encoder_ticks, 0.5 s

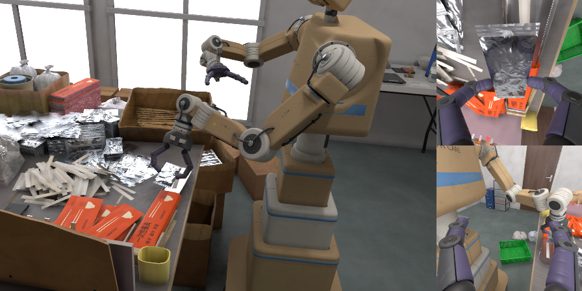R joints 49 34 -37 84 -84 45 112, 330 -93 288, -35 93 -7, 93 36 0, 126, tips 0 -74 146, 0 74 147. L joints 36 8 -41 81 6 -106 23, 484 235 68, 22 38 -90, -97 11 -19, 48, tips 0 34 133, 0 -31 132. Torso joints 503. Camera 291 1254 725, 3 -89 -46, -99 -7 7
2602,2437,1629,3000,1097,2566,3323,126,0,-74,146,0,74,147,2462,2137,1583,2967,2111,846,2307,48,0,34,133,0,-31,132,503

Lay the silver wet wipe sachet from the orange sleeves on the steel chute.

2602,2437,1629,3000,1097,2565,3324,126,0,-74,146,0,74,147,2474,2044,1538,2854,2117,850,2342,33,0,30,132,0,-26,130,503
